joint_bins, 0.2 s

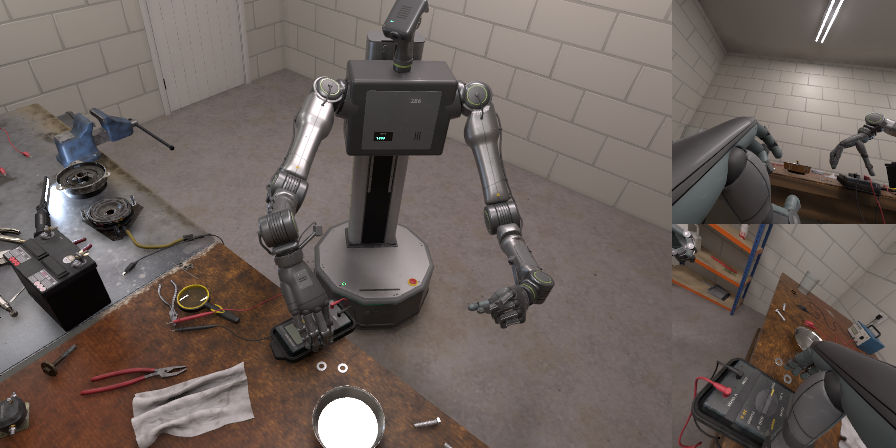R joints 67 29 51 42 -86 -25, 882 -325 946, 0 0 -100, 87 50 0, 114, tips 18 -13 147, 25 124 148, 5 125 149, -15 125 145, -33 123 122. L joints 44 15 57 116 -51 -48, 837 100 909, 17 -95 -25, -68 7 -73, 38, tips 18 -17 138, 17 -95 139, 8 -52 88, -12 -48 78, -26 -47 71. Torso joints 602. Camera 1544 -342 1843, -74 7 -66, 6 100 4

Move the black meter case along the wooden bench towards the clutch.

125 127 127 129 132 124 255 128 128 128 128 128 128 128 128 128 128 128 128 128 128 128 128 128 128 128 128 128 85 128 128 128 128 128 128 128 128 128 128 128 128 128 128 128 128
